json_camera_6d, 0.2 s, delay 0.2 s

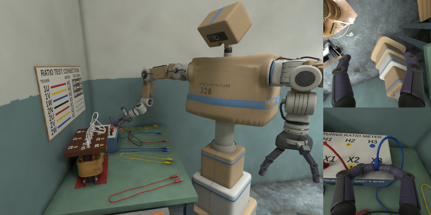R -351 131 1299, -85 53 1, -14 -25 96, 7, tips 0 -12 130, 0 11 131. L 402 215 561, 3 97 24, -96 -4 28, 126, tips 0 75 146, 0 -74 147. Base. Camera 531, -3 -97 -23
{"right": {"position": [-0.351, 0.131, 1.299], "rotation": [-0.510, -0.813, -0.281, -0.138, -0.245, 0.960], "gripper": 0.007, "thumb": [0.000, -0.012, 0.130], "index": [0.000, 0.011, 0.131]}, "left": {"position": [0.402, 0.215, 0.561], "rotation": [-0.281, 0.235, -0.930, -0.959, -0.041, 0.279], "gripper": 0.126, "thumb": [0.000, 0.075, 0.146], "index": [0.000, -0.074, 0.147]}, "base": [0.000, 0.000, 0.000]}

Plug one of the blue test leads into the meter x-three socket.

{"right": {"position": [-0.353, 0.128, 1.299], "rotation": [-0.510, -0.813, -0.281, -0.138, -0.245, 0.960], "gripper": 0.000, "thumb": [0.000, 0.004, 0.118], "index": [0.000, -0.015, 0.111]}, "left": {"position": [0.400, 0.213, 0.563], "rotation": [-0.281, 0.234, -0.931, -0.959, -0.039, 0.280], "gripper": 0.126, "thumb": [0.000, 0.075, 0.146], "index": [0.000, -0.074, 0.147]}, "base": [0.000, 0.000, 0.000]}
